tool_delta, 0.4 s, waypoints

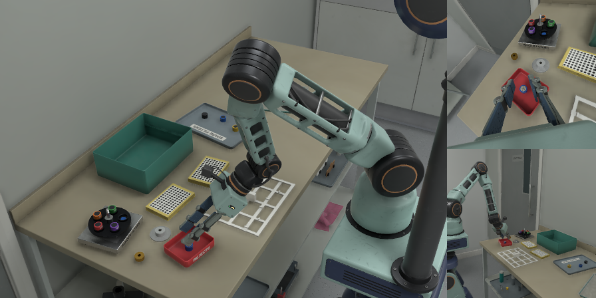R -114 971 981, -68 72 -11, -17 -1 99, 38. Base. Camera 1035, -1 59 81, 100 3 0

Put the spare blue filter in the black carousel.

R567552459487500513500 B500500500
